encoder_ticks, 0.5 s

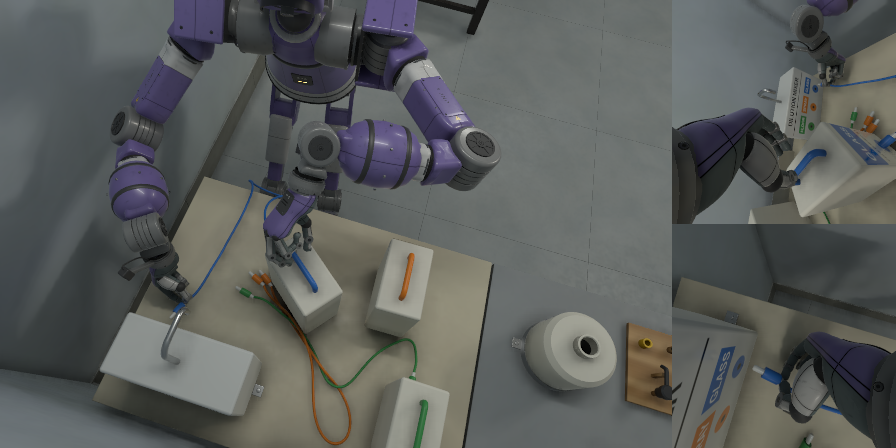R joints 72 33 -40 86 51 -83 145, 618 -160 821, 45 68 -58, -13 -60 -79, 0, tips 17 37 107, 21 54 109, 6 46 62, -10 44 55. L joints 118 41 -75 123 53 -84 22, 529 85 1047, 39 36 -85, -68 73 0, 31, tips 15 -24 124, 24 -70 125, 6 -70 125, -10 -40 66. Torso joints 393. Base. Camera 814 166 1840, -41 -2 -91, -16 99 5
2870,2428,1590,3022,2627,1104,3697,0,17,37,107,21,54,109,6,46,62,-10,44,55,3389,2513,1191,3447,2648,1088,2299,31,15,-24,124,24,-70,125,6,-70,125,-10,-40,66,393,0,0,2048

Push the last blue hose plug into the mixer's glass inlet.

2925,2402,1583,2918,2695,1056,3585,0,19,48,101,21,43,102,6,46,62,-10,44,55,3389,2513,1191,3447,2648,1088,2298,31,15,-24,124,24,-70,125,6,-70,125,-10,-40,67,393,0,0,2048
